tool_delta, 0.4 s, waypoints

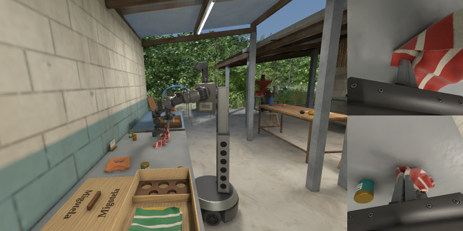R -89 465 1821, -5 93 -37, 74 -21 -64, 2. L -187 588 1686, 6 100 0, 100 -6 0, 0. Base. Camera 602, -1 19 98, 100 5 0

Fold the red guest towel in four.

R500499500500500500499 L500506503500500500514 B500500500
